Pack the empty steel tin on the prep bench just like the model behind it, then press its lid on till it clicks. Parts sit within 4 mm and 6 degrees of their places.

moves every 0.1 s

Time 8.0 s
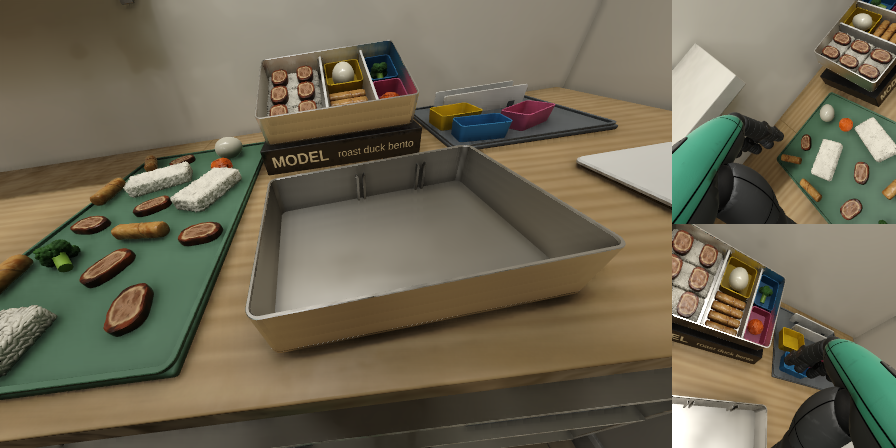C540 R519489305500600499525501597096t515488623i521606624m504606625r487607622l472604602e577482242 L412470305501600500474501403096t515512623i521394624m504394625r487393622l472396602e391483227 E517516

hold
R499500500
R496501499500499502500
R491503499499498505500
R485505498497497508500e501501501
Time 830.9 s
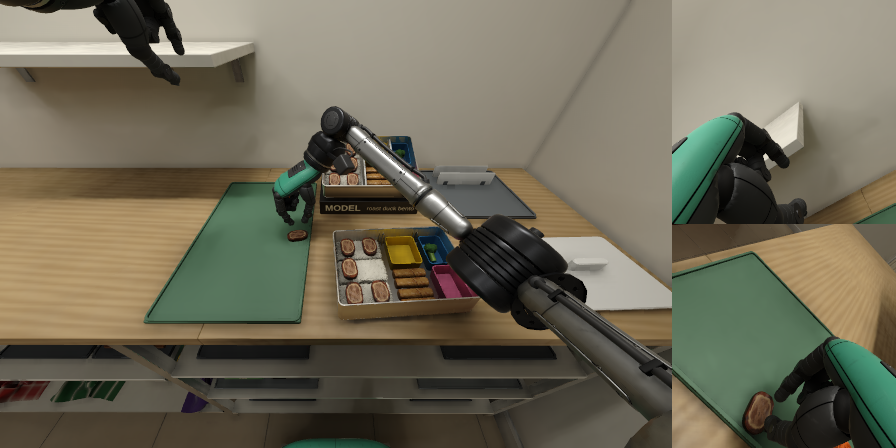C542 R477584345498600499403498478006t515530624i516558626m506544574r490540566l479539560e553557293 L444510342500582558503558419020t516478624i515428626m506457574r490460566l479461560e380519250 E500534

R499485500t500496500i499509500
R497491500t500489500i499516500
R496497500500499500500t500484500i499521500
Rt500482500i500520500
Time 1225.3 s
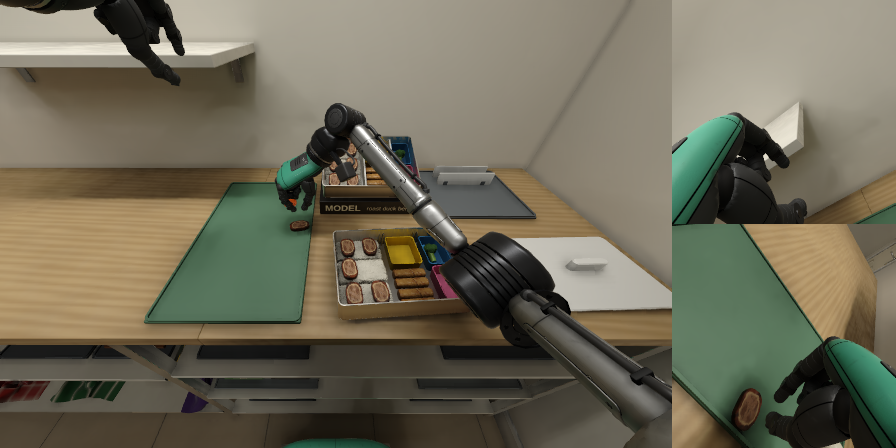C542 R477582354495598520402499482002t515534625i516557626m507543574r490540566l478539559e551563291 L444510343500582558503558419020t516478624i515428626m506457574r490460566l479461560e380519250 E500534

R497493500499502500500t500488499i499514499
R496498500499503500500t500482499i499519499
Rt500481500i499520500
R499500500t500484500i500516500
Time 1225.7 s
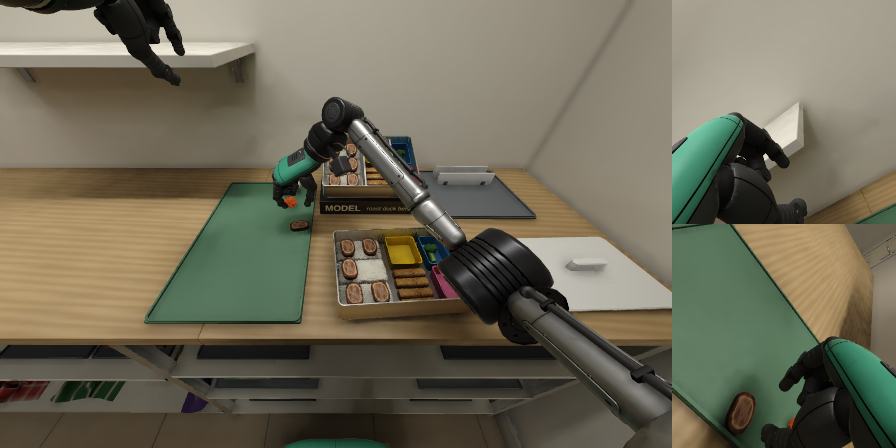C542 R476580354496598519401499485027t515518624i515576625m506543574r490540566l478539559e550562292 L444510343500582558503558419020t516478624i515428626m506457574r490460566l479461560e380519250 E500534

hold
Ri500504500
hold
hold
hold
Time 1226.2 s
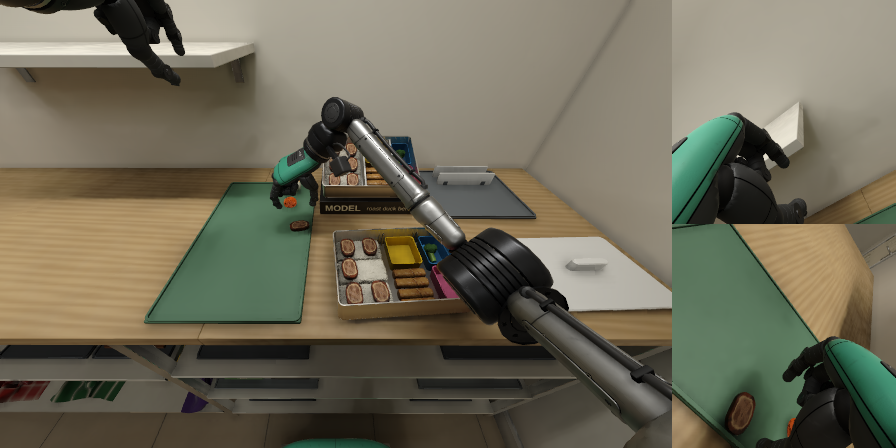C542 R476580354496598519401499485041t515508624i515585625m506543574r490540566l478539559e550562292 L444510343500582558503558419020t516478624i515428626m506457574r490460566l479461560e380519250 E500534

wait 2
R503506500
R505513499500499501500
R504520499
R501522500
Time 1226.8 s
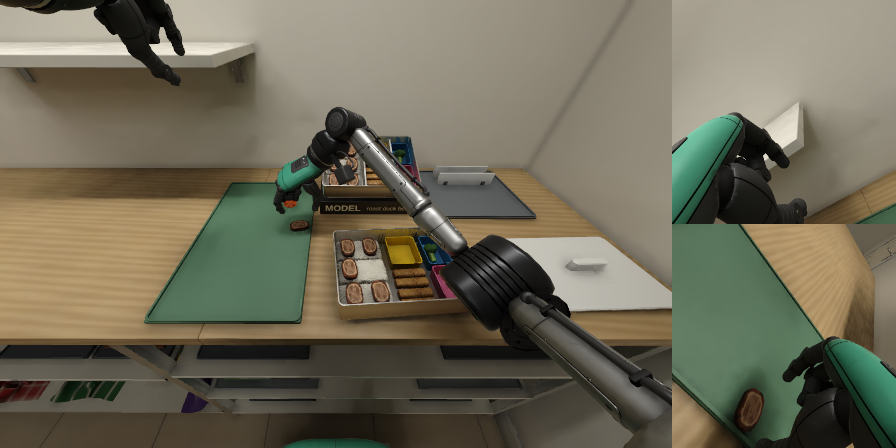C542 R477585354495598519401498484041t515508624i515585625m506543574r490540566l478539559e552565291 L444510343500582558503558419020t516478624i515428626m506457574r490460566l479461560e380519250 E500534

R500524500
R500524500
R501520500
R501513500
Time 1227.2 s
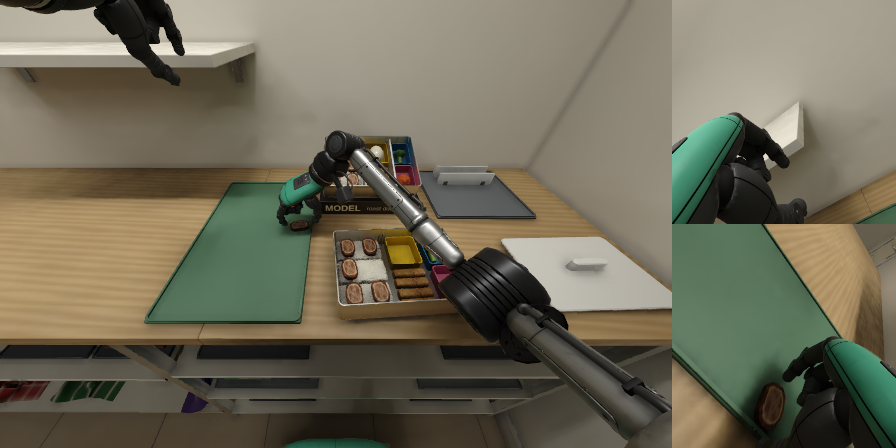C542 R477594354495598519401498484041t515508624i515585625m506543574r490540566l478539559e552569289 L444510343500582558503558419020t516478624i515428626m506457574r490460566l479461560e380519250 E500534

R500506500
R500502499
hold
hold
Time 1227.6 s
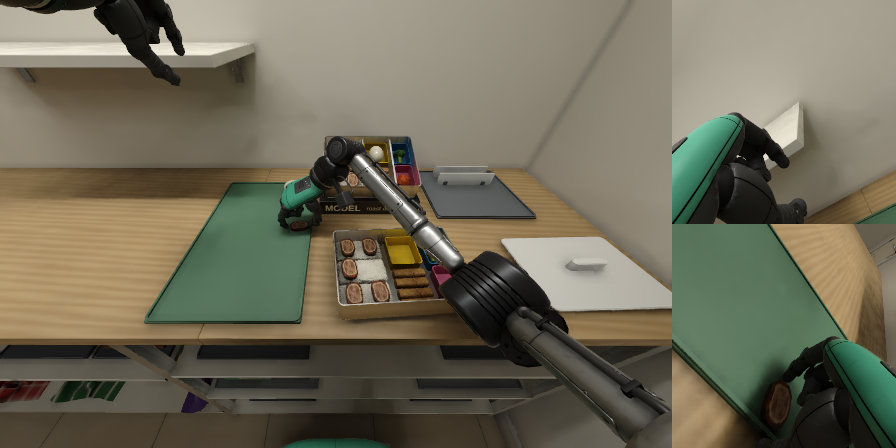C542 R477596354495598519401498484041t515508624i515585625m506543574r490540566l478539559e552569288 L444510343500582558503558419020t516478624i515428626m506457574r490460566l479461560e380519250 E500534

R500500500t500504500i500498500
Rt500506500i500495500
hold
Rt500504500
Rt500503500i501495500
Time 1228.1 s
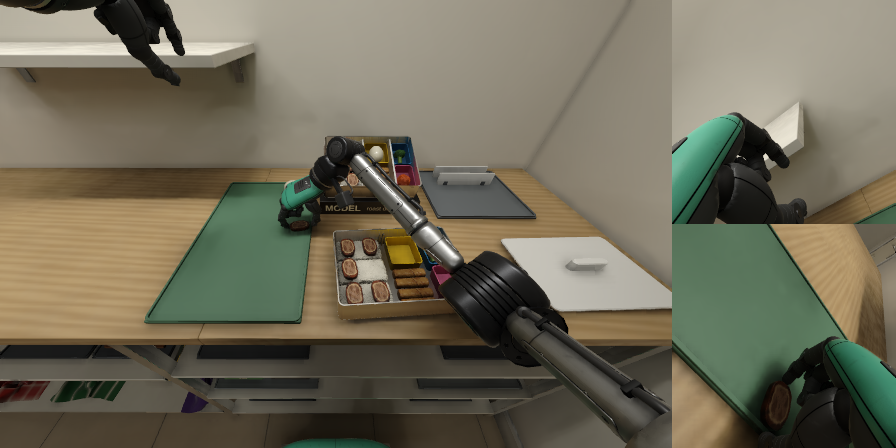C542 R477596354494598519401498484033t515514624i515581625m506543574r490540566l478539559e552569288 L444510343500582558503558419020t516478624i515428626m506457574r490460566l479461560e380519250 E500534

Rt500503500
Rt500503500i500495500
Rt500499500i500495500
Rt500499500i500499500
Rt501502500i501498500m500500499r500500499l501500499
Rm500500498r500500498
Rt500503500l500500498
Rm500500498
Rl500500499
Ri500497500
R500499500r500501499
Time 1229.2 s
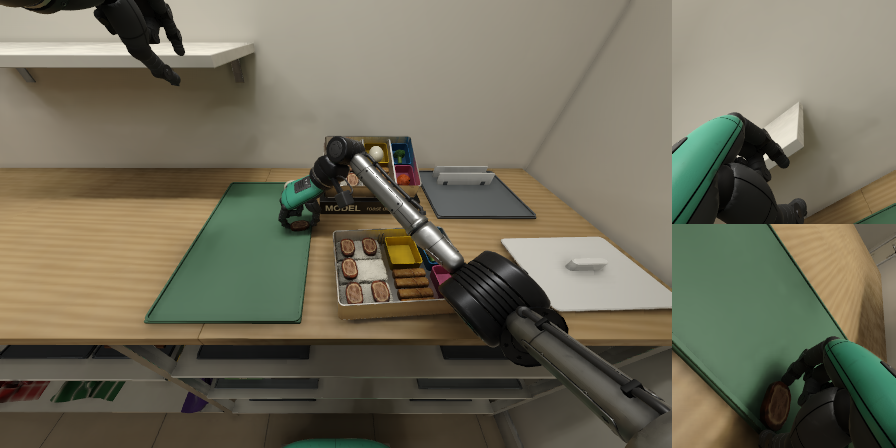C542 R477596354495598519401498484031t515515624i515580626m507543571r490540564l479539557e552569288 L444510343500582558503558419020t516478624i515428626m506457574r490460566l479461560e380519250 E500534

R500494500
R500488500
R500479500501500499500
R500474500t500502500i500497500
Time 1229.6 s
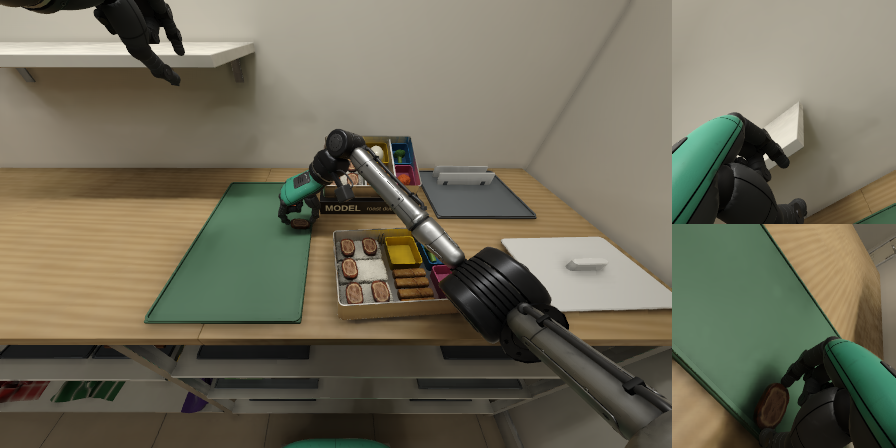C542 R477591354495598520401498484029t515517624i515578626m507543571r490541563l479539557e552568289 L444510343500582558503558419020t516478624i515428626m506457574r490460566l479461560e380519250 E500534

R500480499500500499500
R500492499t500502500i500498500
Rt500502500i500496500m500500503r500499503l500500502
Rt500504500i500494500
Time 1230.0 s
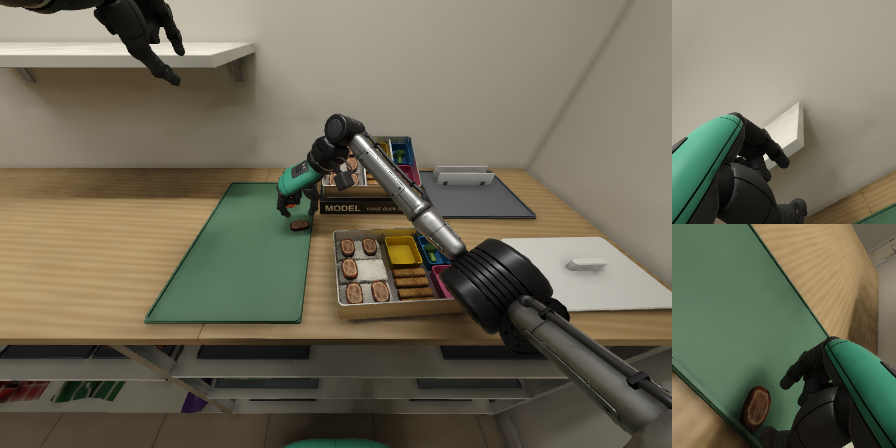C542 R478586354496598520401499484025t515519624i515575626m507543572r490541564l479539558e552565290 L444510343500582558503558419020t516478624i515428626m506457574r490460566l479461560e380519250 E500534

Rt500504500i500494500
Rt500505500i500494500
Rt500504500i500494500
Rt500504500i500494500
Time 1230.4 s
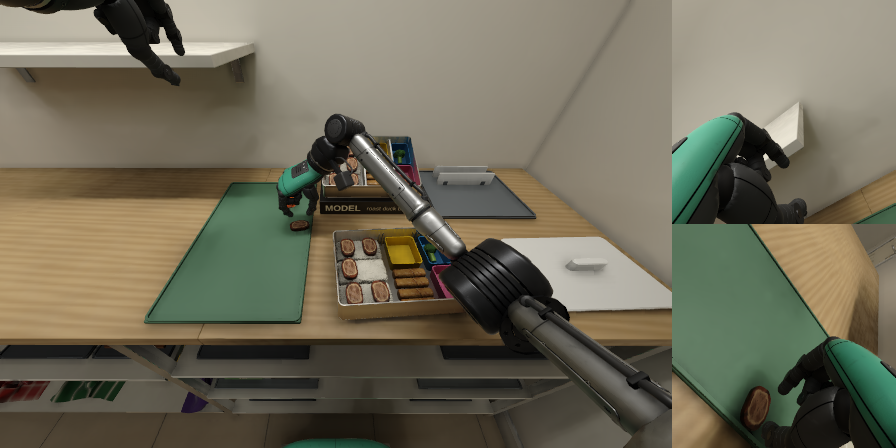C542 R478586354496598520401499484017t515524625i515568626m507543574r490540566l479539559e552565290 L444510343500582558503558419020t516478624i515428626m506457574r490460566l479461560e380519250 E500534

R500499500t500505500i501494500
R500495500t500505500i501494500
R500490499t500505500i501494500
R500486499t499505500i500494500
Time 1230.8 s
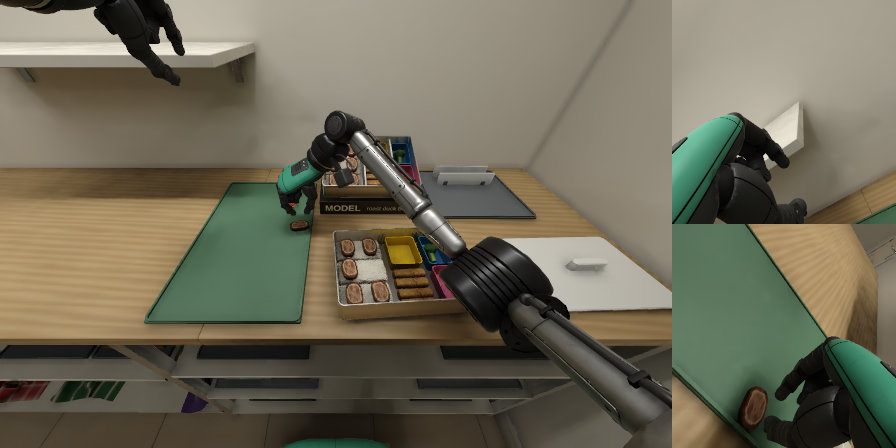C542 R478585354496598520401499484008t515529625i516560626m507543574r490540566l479539559e551564291 L444510343500582558503558419020t516478624i515428626m506457574r490460566l479461560e380519250 E500534

R500484500t499500500i499502500
R498488501t500493500i499511500
R496494501t500486500i499518500
R496499500t500483500i499520500
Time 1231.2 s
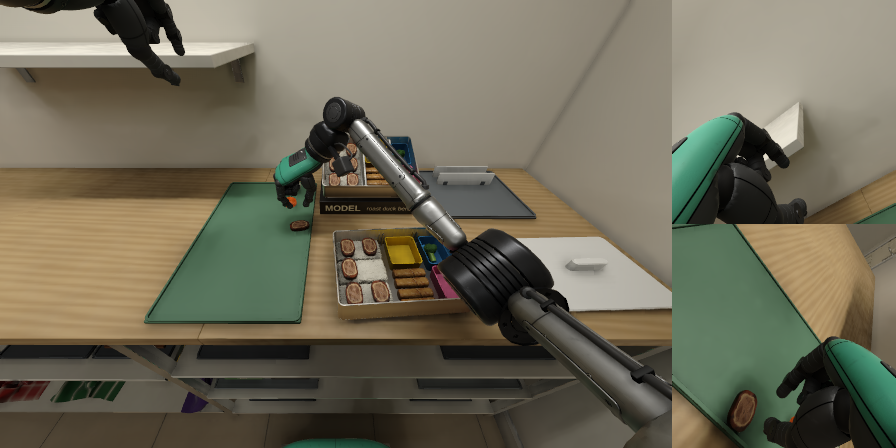C542 R477580354496598519401499484016t515525625i515568626m507543574r490540566l479539559e550562292 L444510343500582558503558419020t516478624i515428626m506457574r490460566l479461560e380519250 E500534

R498500500t500483500i500517500
hold
hold
hold
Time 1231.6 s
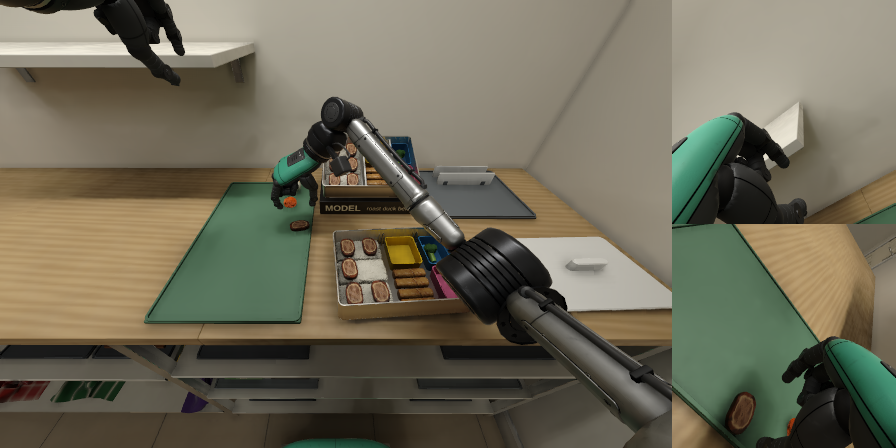C542 R476580354496598519401499484040t515509625i515584626m507543574r490540566l479539559e550562292 L444510343500582558503558419020t516478624i515428626m506457574r490460566l479461560e380519250 E500534

hold
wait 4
R502506500500500501500
R504513500500500502500
R504520499
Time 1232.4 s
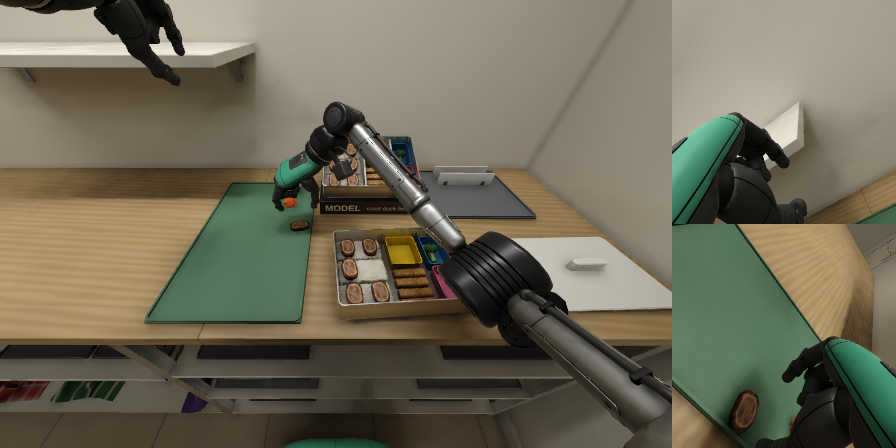C542 R477583354495598519401498484041t515508625i515585626m507543574r490540566l479539559e551564291 L444510343500582558503558419020t516478624i515428626m506457574r490460566l479461560e380519250 E500534

R502522499
R500524500
R500523500
R500519500
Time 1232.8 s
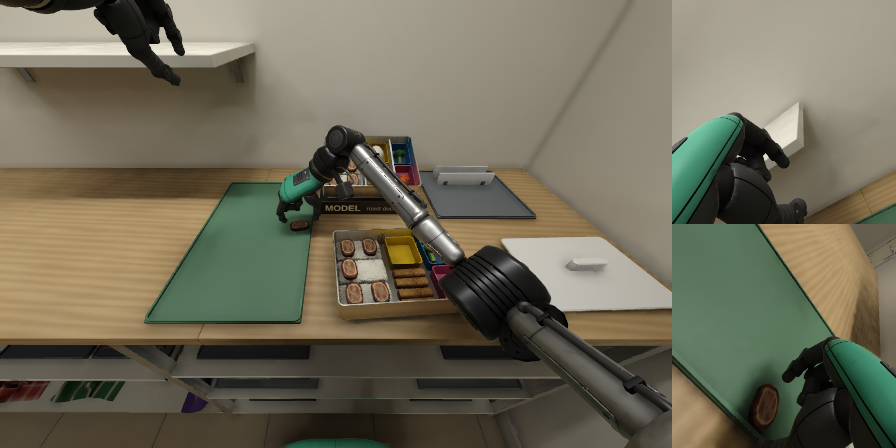C542 R477592354494598519401497484041t515508625i515585626m507543574r490540566l479539559e552568289 L444510343500582558503558419020t516478624i515428626m506457574r490460566l479461560e380519250 E500534

R500513500
R500507500
hold
hold
